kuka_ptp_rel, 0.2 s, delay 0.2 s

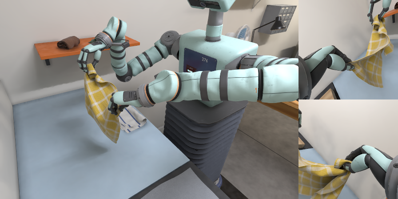R joints 61 22 -4 116 69 -126 68, 561 -129 1145, 38 15 -91, 90 19 40, 0, tips 14 36 102, 18 48 104, 3 47 104. L joints 108 70 -97 112 72 -23 78, 547 72 1081, 10 -49 -87, -88 37 -31, 0, tips 12 -33 106, 17 -42 105, 4 -40 106. Torso joints 235. Base. Camera 731 502 1414, -49 -69 -53, -82 57 3

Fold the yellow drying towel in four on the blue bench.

R: PTP_REL {A1 -2.65, A2 0.39, A3 1.00, A4 1.52, A5 -0.34, A6 2.41, A7 -2.35}
L: PTP_REL {A1 3.13, A2 0.90, A3 -1.02, A4 0.46, A5 0.46, A6 -2.69, A7 -2.88}
